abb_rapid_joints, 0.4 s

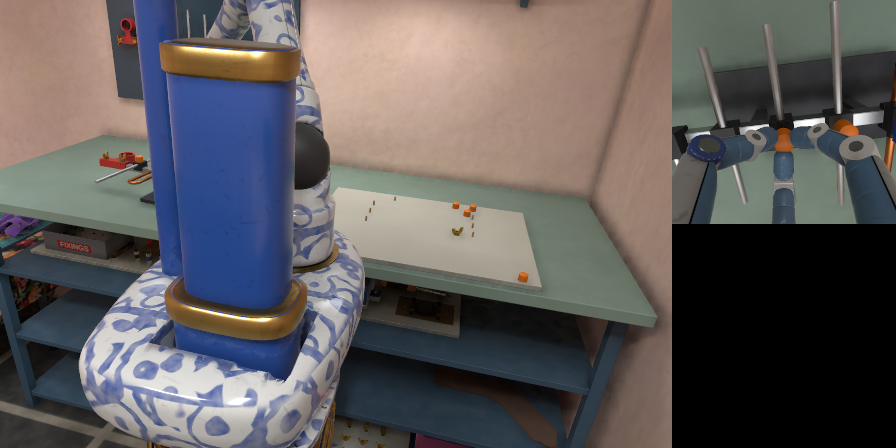R joints -30 37 17 91 -6 55 -2, 416 352 111, -8 5 -100, 65 76 -1, 12, tips 0 -15 145, 13 7 144, -12 6 144. Torso joints 532. Base. Camera -657 -234 500, 89 20 -41, 24 -97 6
MoveAbsJ [-30.1,36.6,16.9,91.2,-5.6,55.0,-2.4], vmax, fine, tool0;
g_MoveTo 12.4;
Set_thumb [0.0,-14.7,145.0];
Set_index [12.9,7.2,144.5];
Set_middle [-11.5,6.3,144.3];
Set_torso [532.4];
Set_base [0.0,0.0,0.0];

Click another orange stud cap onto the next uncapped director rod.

MoveAbsJ [-30.1,36.8,16.8,91.2,-5.6,54.7,-2.4], vmax, fine, tool0;
g_MoveTo 0.0;
Set_thumb [0.0,4.4,134.0];
Set_index [-10.2,-5.7,128.5];
Set_middle [10.9,-8.0,127.8];
Set_base [0.0,-0.1,0.0];
